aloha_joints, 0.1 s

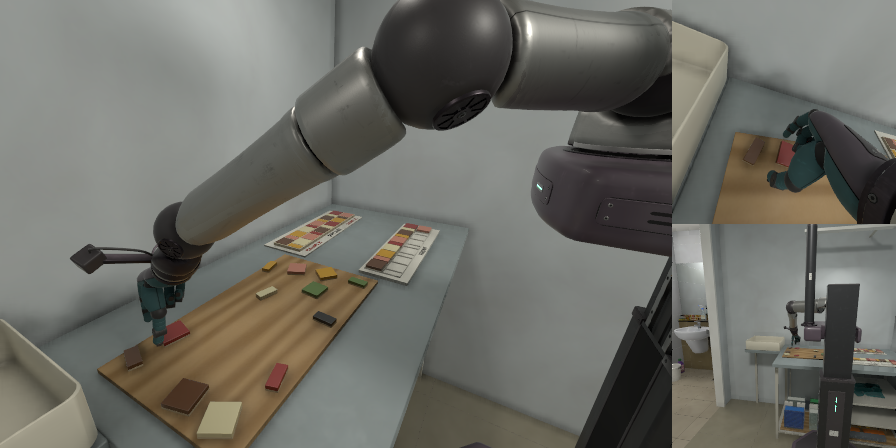R joints -54 94 -51 54 45 21 48, 683 321 861, 6 16 -99, 94 -35 0, 39, tips 15 10 124, 15 84 125, 7 43 74, -10 40 66, -21 39 60. Torso joints 860. Base. Camera 211 548 1212, 44 -83 -35, -88 -48 2
[-0.946, 1.635, -0.898, 0.942, 0.790, 0.372, 0.838, 0.40, 0.015, 0.010, 0.124, 0.015, 0.084, 0.125, 0.007, 0.043, 0.074, -0.010, 0.040, 0.066, -0.021, 0.039, 0.060, 0.860, 0.000, 0.000, 0.000]

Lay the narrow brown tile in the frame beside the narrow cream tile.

[-0.930, 1.732, -1.003, 0.752, 0.768, 0.479, 1.006, 0.40, 0.015, 0.010, 0.124, 0.015, 0.084, 0.125, 0.007, 0.043, 0.074, -0.010, 0.040, 0.066, -0.021, 0.039, 0.060, 0.860, 0.000, 0.000, 0.000]
